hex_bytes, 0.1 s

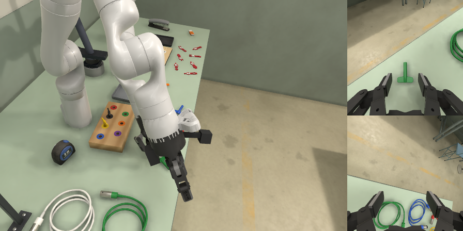R 70 506 281, 38 85 -37, 10 -44 -89, 85. L 17 663 489, 41 78 -47, -76 0 -65, 56. Camera 717, 7 71 71, 100 -9 0

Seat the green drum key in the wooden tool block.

8008008008008008000047C3800846800800800580
